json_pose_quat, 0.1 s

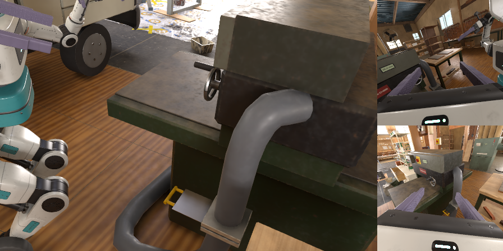R 264 -350 1117, 94 4 -33, -3 -98 -20, 103. L 428 84 1083, 9 -99 -7, -99 -8 -15, 128. Camera 339 -1089 1369, 30 75 -58, 95 -32 8
{"right": {"position": [0.264, -0.350, 1.117], "rotation": [0.075, -0.814, 0.070, -0.572], "gripper": 0.103}, "left": {"position": [0.428, 0.084, 1.083], "rotation": [0.421, 0.503, -0.531, 0.536], "gripper": 0.128}}

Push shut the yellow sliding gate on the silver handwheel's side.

{"right": {"position": [0.307, -0.350, 1.096], "rotation": [0.066, -0.828, 0.099, -0.549], "gripper": 0.063}, "left": {"position": [0.429, 0.084, 1.083]}}
